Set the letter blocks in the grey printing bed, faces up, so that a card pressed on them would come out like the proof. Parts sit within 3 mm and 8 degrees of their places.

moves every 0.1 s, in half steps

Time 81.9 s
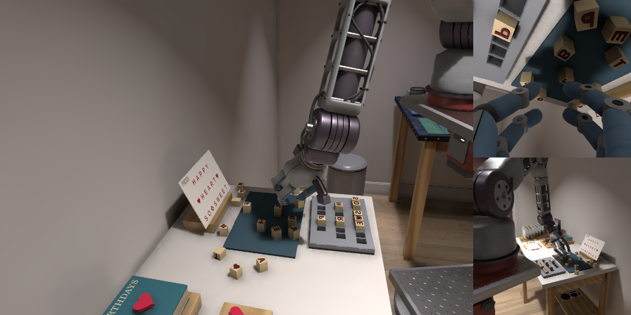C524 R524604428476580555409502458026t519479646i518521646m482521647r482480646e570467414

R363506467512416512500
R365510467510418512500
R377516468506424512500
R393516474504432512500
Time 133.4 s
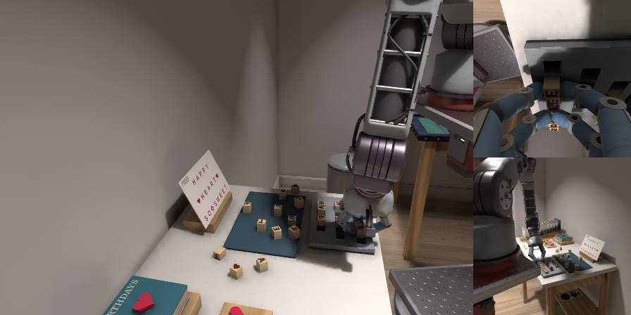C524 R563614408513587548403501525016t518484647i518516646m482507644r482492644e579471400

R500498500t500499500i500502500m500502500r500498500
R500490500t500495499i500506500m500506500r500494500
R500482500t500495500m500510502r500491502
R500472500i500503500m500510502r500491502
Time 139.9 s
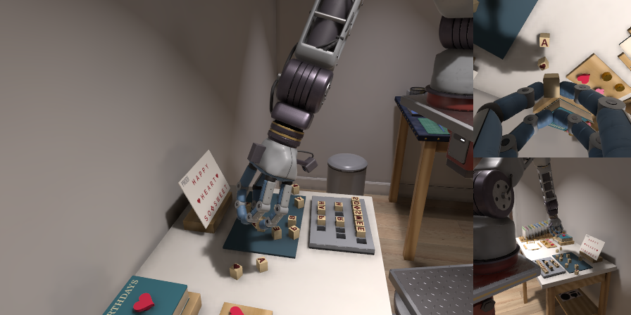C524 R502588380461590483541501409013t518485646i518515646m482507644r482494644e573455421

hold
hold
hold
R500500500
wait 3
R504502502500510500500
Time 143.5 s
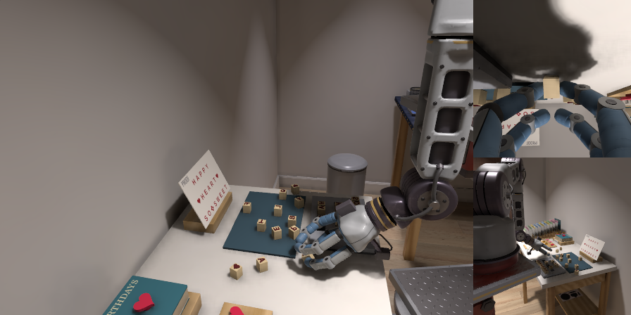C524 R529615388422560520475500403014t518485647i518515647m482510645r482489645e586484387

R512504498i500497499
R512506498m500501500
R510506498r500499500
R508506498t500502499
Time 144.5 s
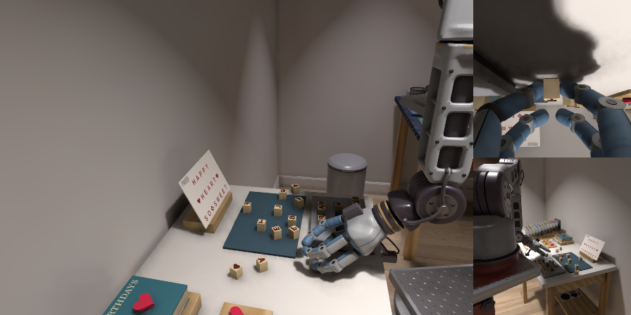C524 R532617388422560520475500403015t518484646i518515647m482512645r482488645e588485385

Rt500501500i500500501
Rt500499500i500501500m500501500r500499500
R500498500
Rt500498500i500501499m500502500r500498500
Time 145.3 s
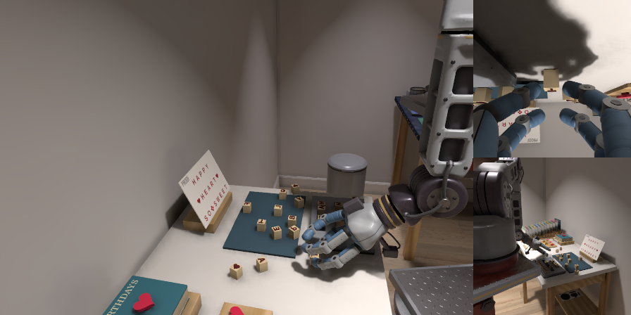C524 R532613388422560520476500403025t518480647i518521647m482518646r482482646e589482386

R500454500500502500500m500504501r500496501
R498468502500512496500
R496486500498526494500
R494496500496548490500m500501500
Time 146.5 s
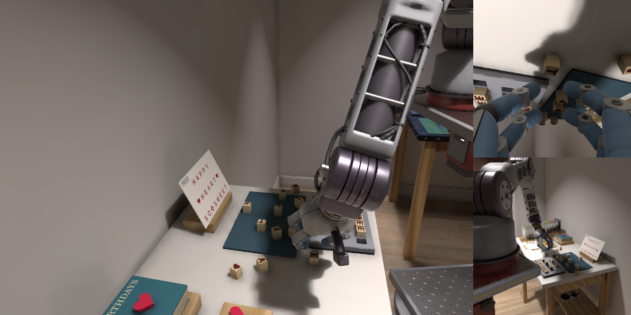C524 R533608390498582557400499498026t518479647i518521647m482521647r482479647e577482395

R504504504482572499500
R504502504486556500500
R502502502490538502500
R500502502496520502500
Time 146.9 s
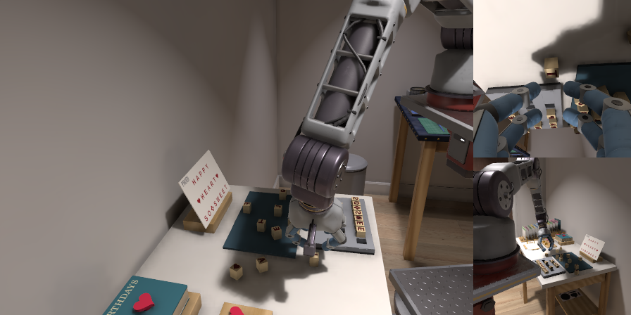C524 R534608390516587547405499533026t518479647i518521647m482521647r482479647e571483401

R500500500
hold
hold
R500512502500488500500
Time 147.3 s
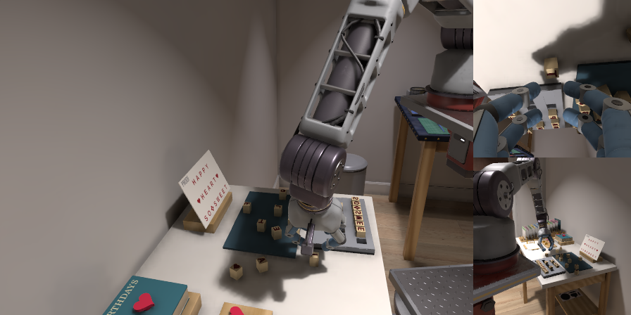C524 R534608390516587547406499534026t518479647i518521647m482521647r482479647e571483401

R498526502500478498500
R498532500500482498500
R498530498
R500524500
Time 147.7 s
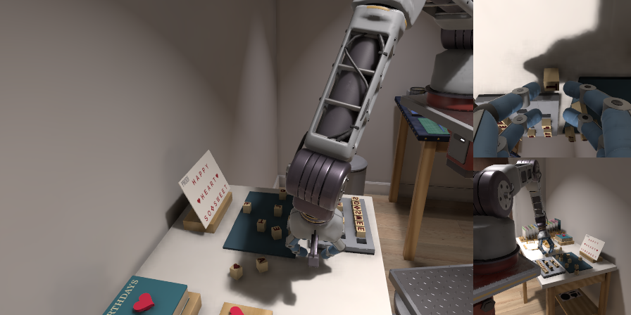C524 R533614390512586549403500524026t518479647i518521647m482521647r482479647e571487400

R500518500
hold
hold
hold
R500502500t500502500i500498500m500498500r500502500
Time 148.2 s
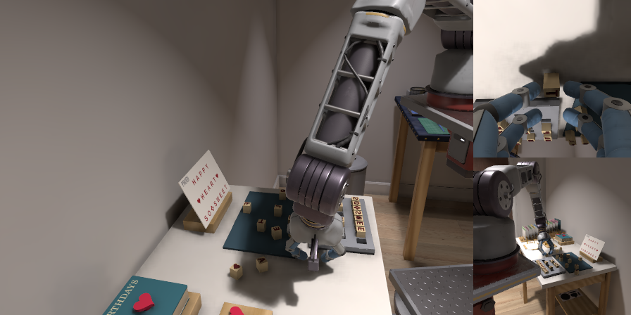C524 R533616390512587549403500524026t518479647i518521647m482521647r482479647e571488399

R500502502500498502500t500505500i500494500m500495500r500505500
Rt500505500
R500498500t500505500i500494500m500495500r500505500
R500498500t500502500i500498500m500498500r500502500
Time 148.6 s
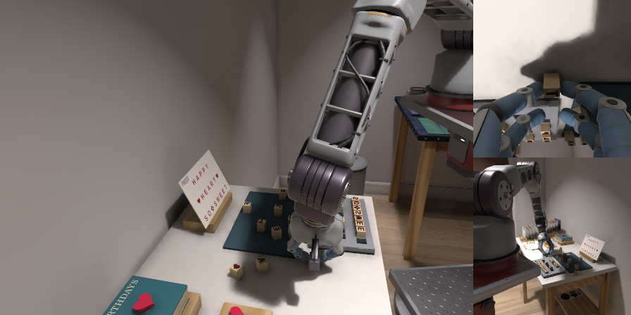C524 R533616391511587549403499523016t518484647i518516647m482516647r482484647e571488399

R500494500t500504498i500494497m500495498r500505498
R500482500t500507497i500489495m500491496r500509496
R500470500t500509496i500486494m500489495r500511495
R500456500
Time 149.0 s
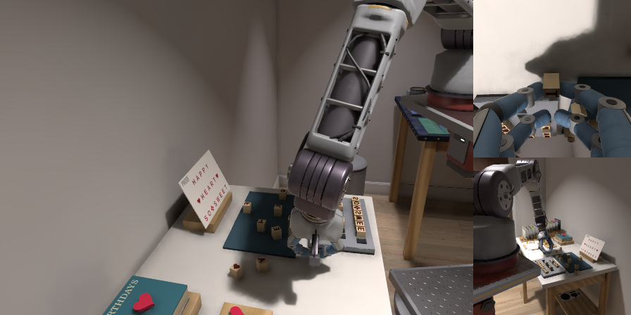C524 R533613391511587549403499523013t518485646i518515646m482508643r482492643e571486400

R504452500t500510496m500495498
R516460507m500496499r500504499
R535474515
R563482526500502498500
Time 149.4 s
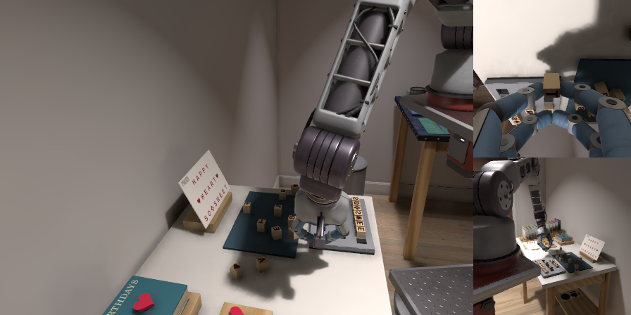C524 R537605392511587549403499523013t518486646i518515646m482507643r482494643e574477401

R589488535
R600498543
R595510541
R575516531
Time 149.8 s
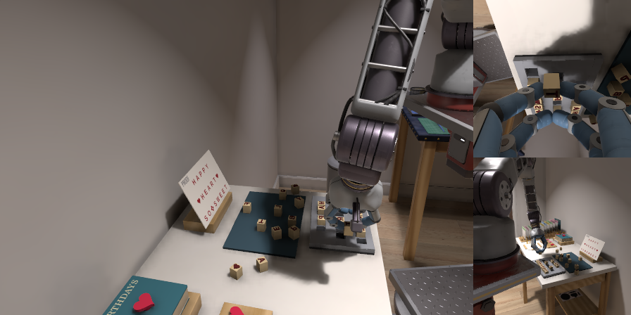C524 R555605400512587548403500524013t518486646i518515646m482507643r482494643e580467401

R551514520500502500500
R524508509
R508504504
hold
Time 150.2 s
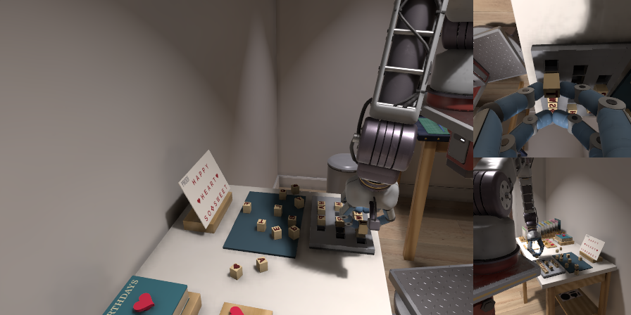C524 R562606402512587548403500524013t518486646i518515646m482507643r482494643e582466400

hold
R500508500
R502516502500502500500
R502524502
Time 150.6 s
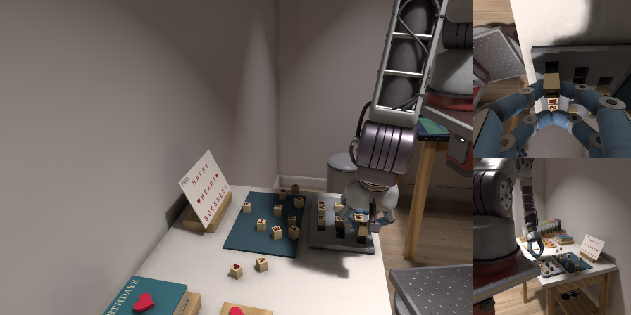C524 R562608403512587548403500525013t518486646i518515646m482507643r482494643e582467400

R500524500
R500524500
R500520500
R500516500
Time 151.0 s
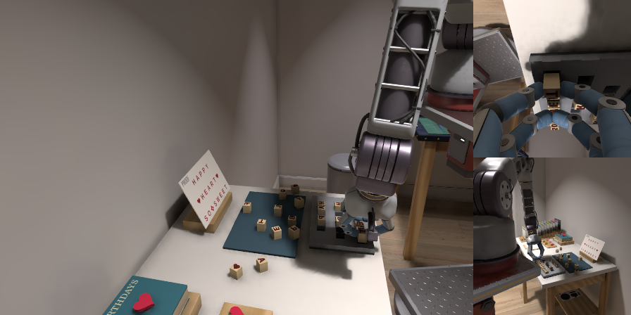C524 R562613403513587548403500525013t518486646i518515646m482507643r482494643e580471398

R498512500
R500508500
hold
hold
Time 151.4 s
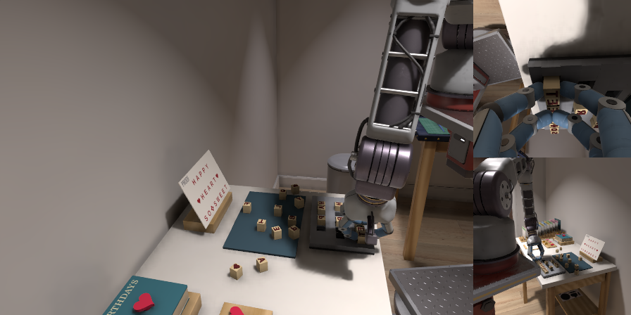C524 R562614403512587548403500525013t518486646i518515646m482507643r482494643e580473398

hold
Rt500505498i500493498m500498499r500502499
Rt500501500i500499500m500499500r500501500
Rt500499500i500501500m500501500r500499500
hold
R500500500t500499500i500501500m500501500r500499500
R500498500t500499500i500501500m500502500r500498500
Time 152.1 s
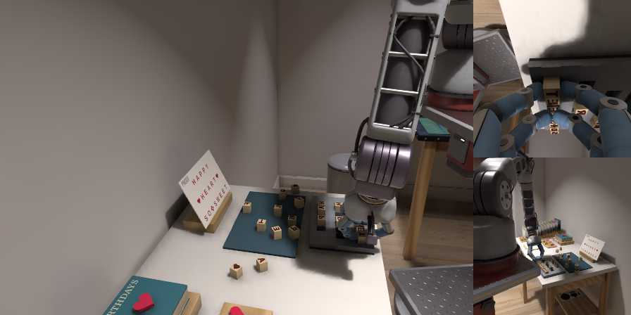C524 R562614403512587548403500525016t518484646i518516646m482508643r482492643e580472398

R500490502t500495500i500505500m500505500r500495500
R500482502m500504500r500496500
R500472500t500497500i500503500m500506501r500494501
R500470500500502498500m500507502r500493502
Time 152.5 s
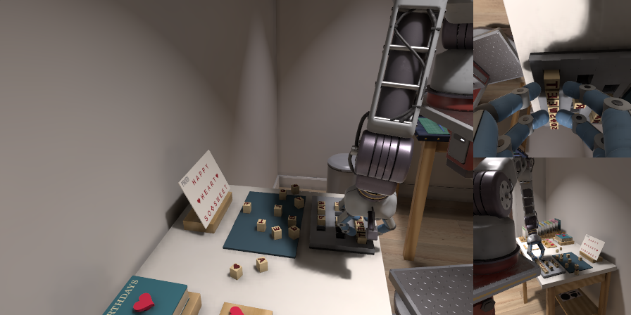C524 R562611403512587548403500525025t518479646i518520646m482512644r482488644e581470399

R498476506500514500500m500507502r500493502
R495488516500530500500m500505502r500494502
R489492528500552500500m500504501
R485492539500572498500m500502501
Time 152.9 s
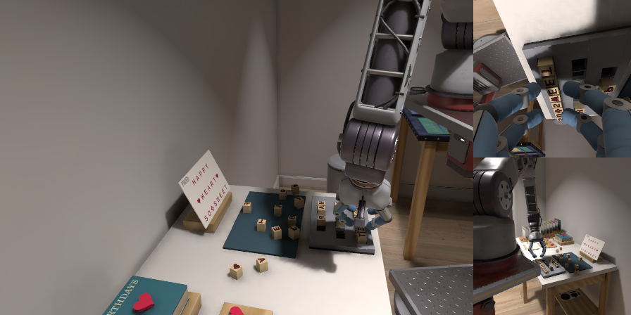C524 R562608406522587545410500544025t518479646i518520646m482519646r482480646e577467404

R484490545500588500500
R482490549500596500500
R482492549500600500500
R480494551500600498500
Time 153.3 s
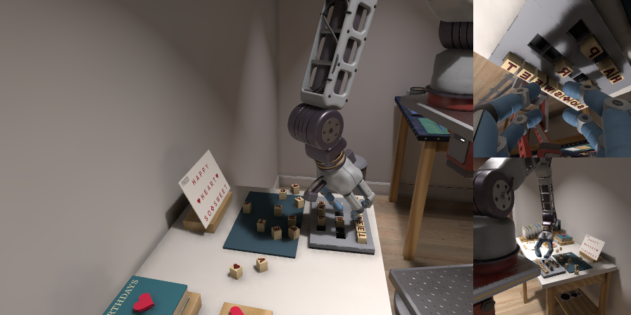C524 R559606414545587522455500590025t518479646i518520646m482521646r482480646e566466420

R480494549500598500500
R478494551500598500500
R476494549500598500500
R476496549498598500500
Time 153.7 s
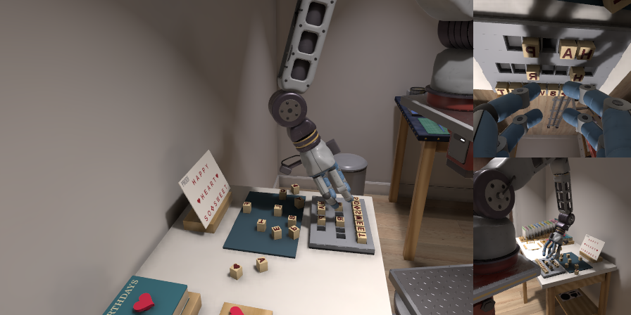C524 R554604423549587488524500597025t518479646i518520646m482521646r482480646e559463441

R476500549500598500500
R474500551500598500500
R474502551500598500500
R474502551500598500500
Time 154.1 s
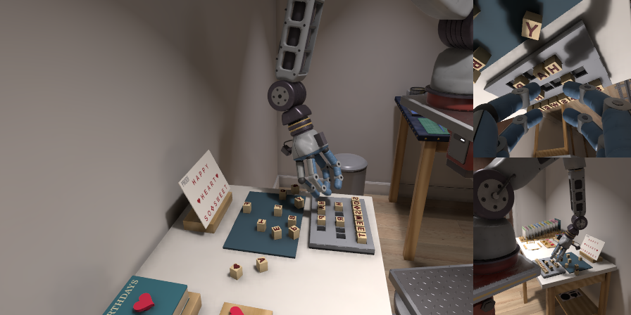C524 R548604432530586460580500559025t518479646i518520646m482521646r482480646e557460460

R474504549500596500500
R472504549500594502500
R474504549500594502500
R474506549500592500500
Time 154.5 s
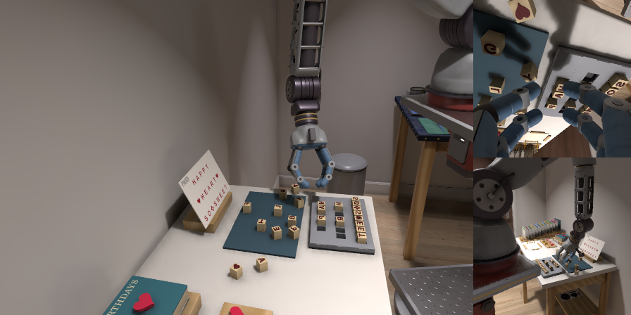C524 R542605442498586450600500497025t518479646i518520646m482521646r482480646e558457472

R474508549500590500500
R472508551500590500500
R474508551500588500500
R476510549500586500500
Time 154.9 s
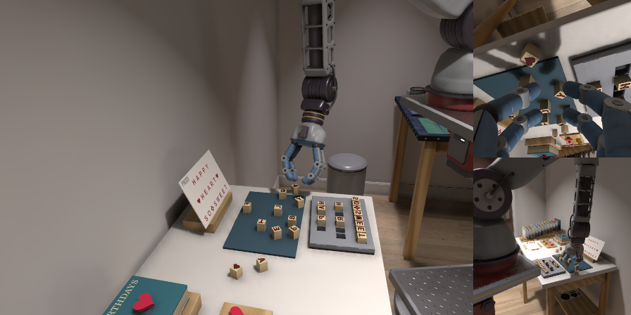C524 R536607453470586460579499439025t518479646i518520646m482521646r482480646e558458477

R479510541500572500500
R485506531502554502500
R489502518502532502500
R496502508502514500500
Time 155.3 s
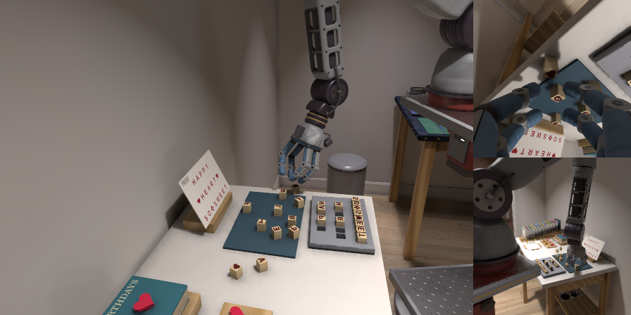C524 R533608460456586475549500413025t518479646i518520646m482521646r482480646e557459475

R498500502500504500500
R500500500
hold
R500508498
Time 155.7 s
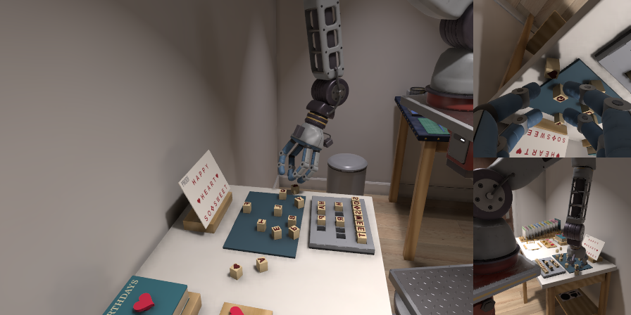C524 R533608460456586476548500412025t518479646i518520646m482521646r482480646e556460475

R498518498500502500500
R498528498
R498532498
R500528500
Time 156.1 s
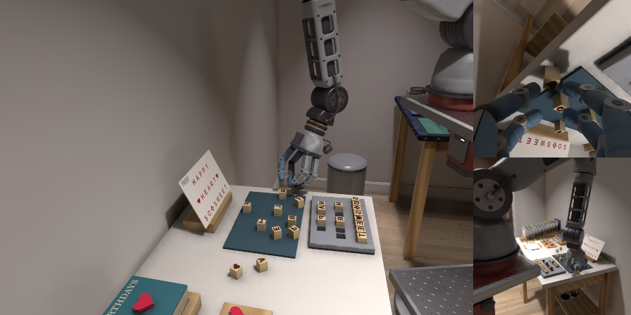C524 R532614460456587477547500412025t518479646i518520646m482521646r482480646e554464475

R500520500
R500512500
hold
hold
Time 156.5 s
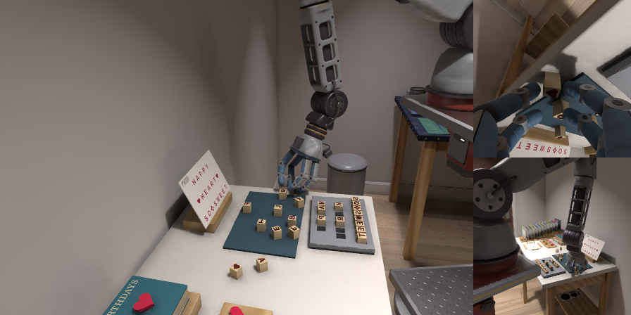C524 R532616460456586477547500412025t518479646i518520646m482521646r482480646e552468475

hold
R502500502t500503500i500497500m500497500r500502500
Rt500504500i500496500m500495500r500504500
Rt500504500
R500498500t500504500i500496500m500495500r500504500
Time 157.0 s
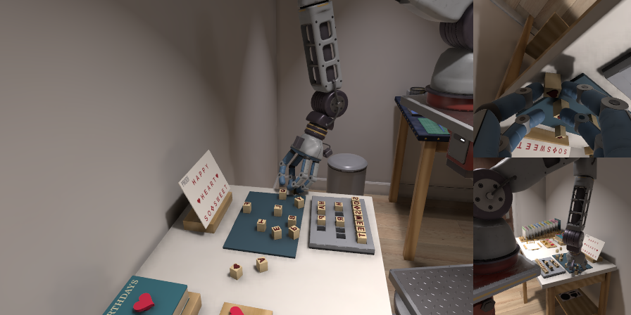C524 R532616460456586477547500412018t518483646i518517646m482516646r482483646e552468475

Rt500504500i500496500m500496500r500504500
R500494500t501500500i500501500r500504500
R500484500t500503499i500495499m500496499r500503499
R500470500t500506497i500490496m500492496r500507497
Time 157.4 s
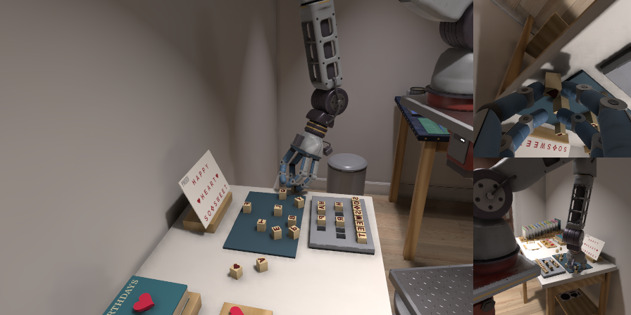C524 R532614460456587477547500412016t518485647i518516647m482512646r482487646e553466475

R500458500t500509497i500486495m500489495r500510496
R500452500i500488495
R504466498500488500500t500510497i500487495m500494498r500506498
R506484494500472500500
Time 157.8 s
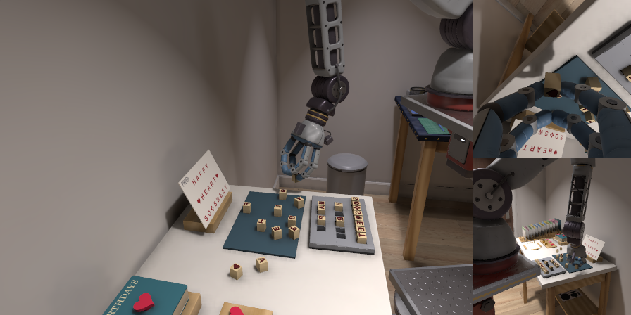C524 R533606460457586474551500414013t518486647i518515646m482505643r482493644e558458475

R512494488500448500500
R517492481500430500500t500509496
R519492481500420498500
R519494481500416498500
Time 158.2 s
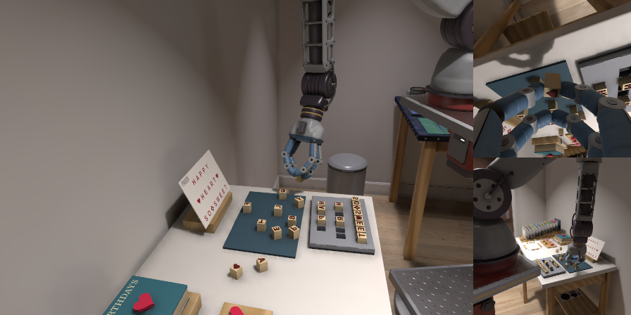C524 R537605456474587457585500448013t518486646i518515646m482505643r482493644e559456480

R521494483500414500500
R523494483498414500500
R523496483500414500500
R525496483500408500500
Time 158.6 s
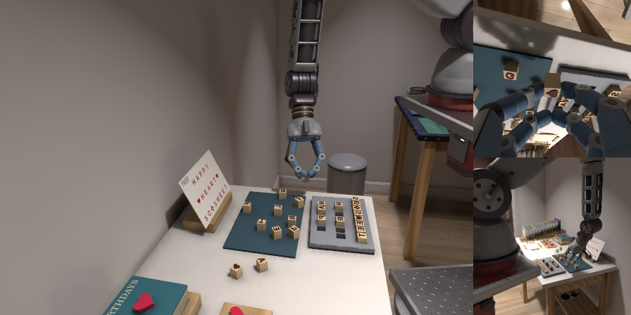C524 R542604452502587450600501505013t518486646i518515646m482505643r482493644e559456481

R527496481500404500500
R527498483500402498500
R525498483500402498500
R526498485500402500500
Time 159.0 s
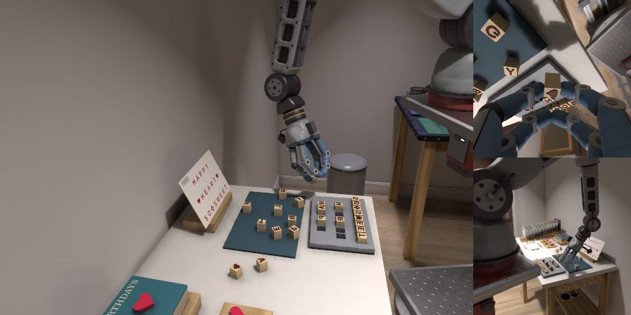C524 R548603449534586463574500567013t518486646i518515646m482505643r482493644e557459472

R526500485500404500500
R524502485502404500500
R522502485502404500500
R522500485500402500500
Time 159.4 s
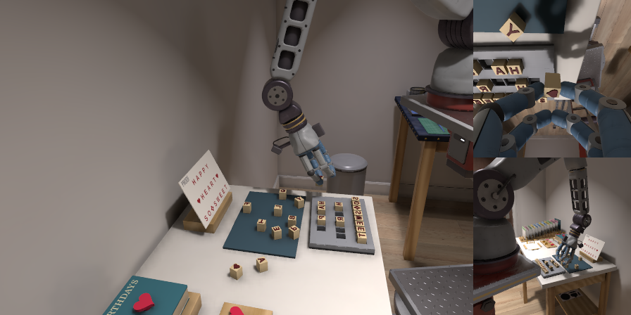C524 R553603447549587492515500599013t518486646i518515646m482505643r482493644e556460458

R522502485500402500500
R520504485500404500500
R518506485500404500500
R518506485502404500500
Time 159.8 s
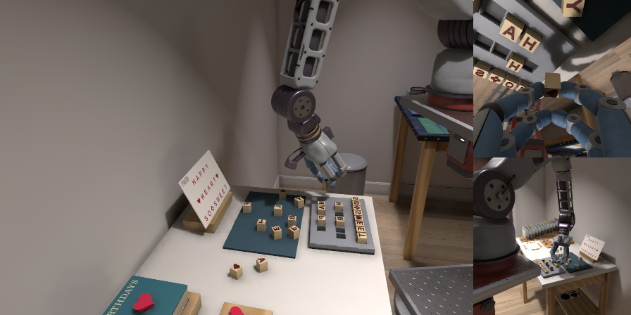C524 R557604445543587525449501586013t518486646i518515646m482505643r482493644e560461441

R515506483502404500500
R515506483500404500500
R513508484500408500500
R514508486500416500500
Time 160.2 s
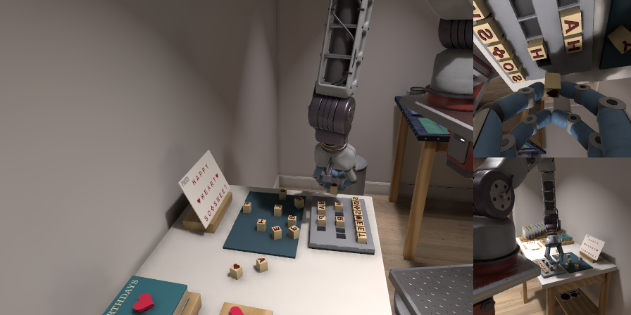C524 R559605442519587546407500537013t518486646i518515646m482505643r482493644e567460426

R510508488500428500500
R508506490500448500500
R504504492500468502500
R502502498500486502500
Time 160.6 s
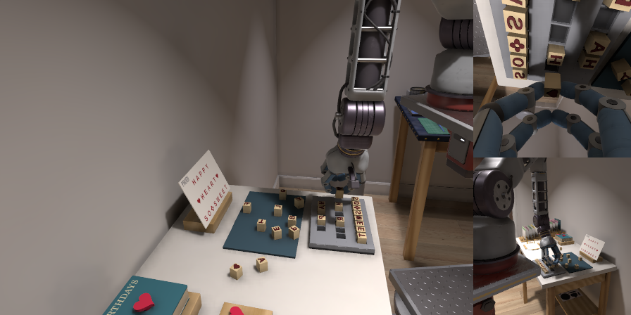C524 R560607441502587550400500504013t518486646i518515646m482505643r482493644e572459418

hold
hold
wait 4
R498498500
Ri501488496
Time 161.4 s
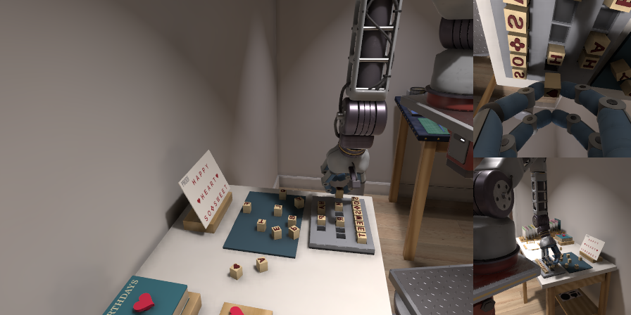C524 R560606441502587550400500504013t518486646i518515646m482505643r482493644e572459418

hold
hold
R500508500500508498500
R500516500500518496500
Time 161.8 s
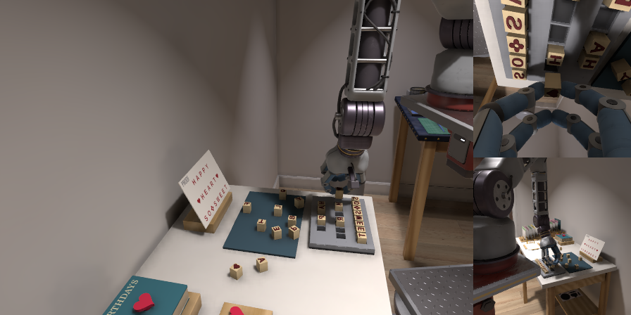C524 R560607441504587550400500508013t518486646i518515646m482505643r482493644e572459418

R500524500500516496500
R502526502
R500524500
R500520500t500509496i501487495
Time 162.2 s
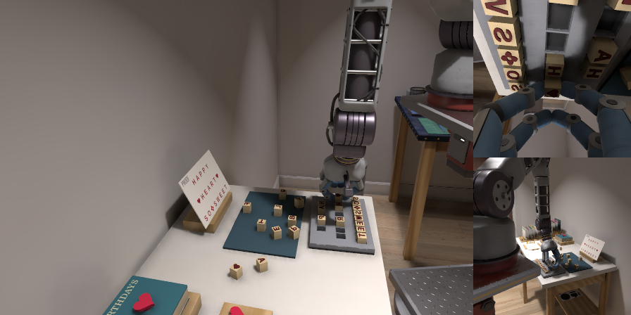C524 R560612441508586550401502513013t518486646i518515646m482505643r482493644e569464418

R500516500
R500512500
Ri501487496
Ri501487496
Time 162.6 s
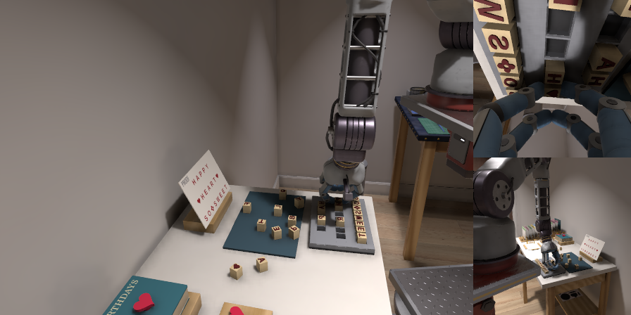C524 R560614441508587550401502513013t518486646i518515646m482505643r482493644e568466417

Ri501487496
Ri501487495
Rt500507497i501490496m500497498r500504498
R500502500t500502499i500497499m500499499r500501499
Rt500499500i500501500m500501500r500499500
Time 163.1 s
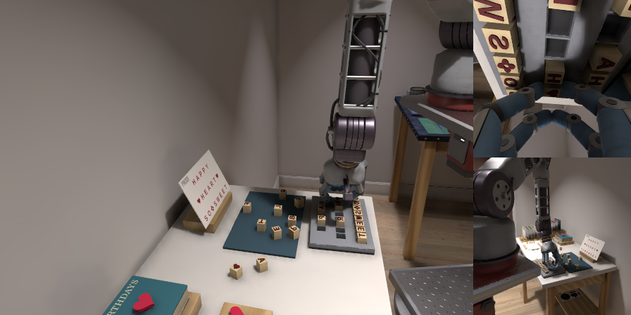C524 R560614441508587549401502513014t518485646i518515646m482506643r482493644e568466417

hold
R500500500i500501500m500501500r500499500
Rt500500499i500502500m500501500r500499500
R500496500t500497499i500504500m500503500r500497500
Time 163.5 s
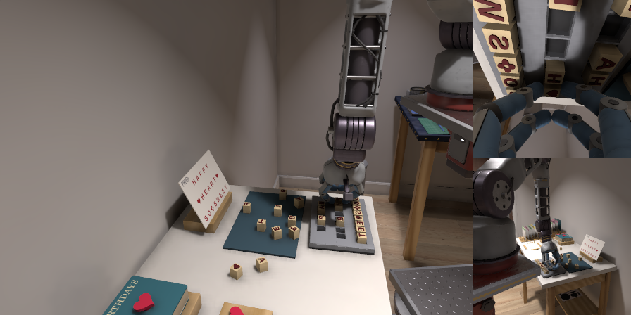C524 R560614441508587549401502513017t518484646i518517646m482507643r482491644e568466417

R500490500t500494500i500506500m500509501r500492501
R500482500t500495501m500511503r500491502
R500474500t500498500i500502500m500510502r500492502
R498468500502502500500m500506502r500495502
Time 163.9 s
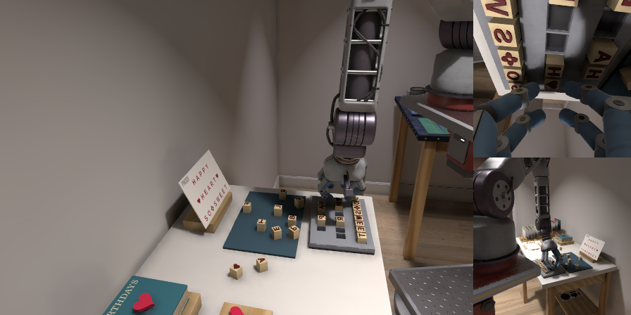C524 R560611441508587550401502513027t518478646i518522646m482517646r482483645e569463418

R492476492502512500500t500501500r500497501
R481486483500526500500m500502501
R467490467500548500500
R456488453500568500500r500499500
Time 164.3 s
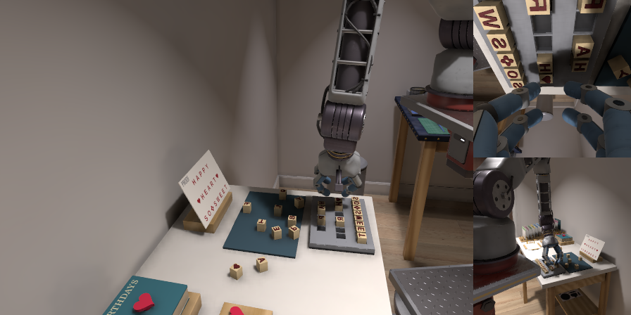C524 R557607437516586548405501530026t518479646i518522646m482520647r482480646e569462420

R448490442500582500500
R444490440500588500500
R440492436500590500500
R440494434500590500500
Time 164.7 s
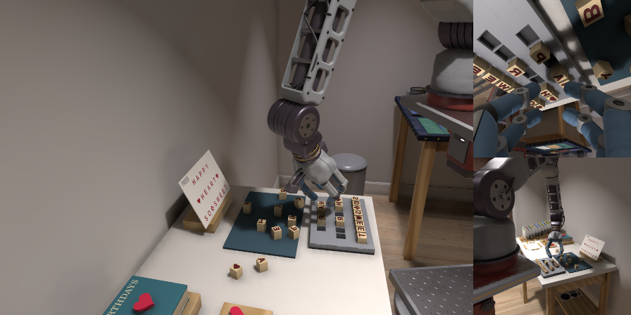C524 R546605425541586531438501579026t518479646i518522646m482520647r482479646e562468425

R438496434500590502500
R438498434500590502500
R438500434498592500500
R438504434498592500500
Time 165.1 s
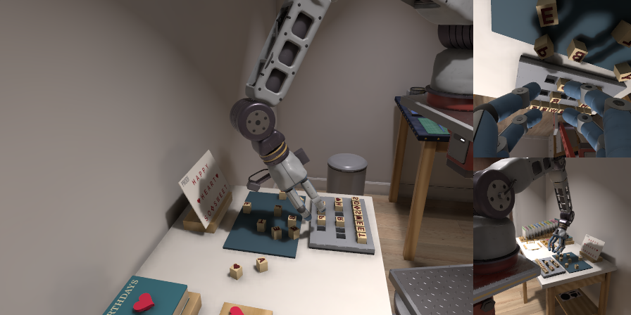C524 R534604410550586501497500600026t518479646i518522646m482521647r482479646e556475431

R436506434500592500500
R434508432500590500500
R434510434500590502500
R436512436500590502500
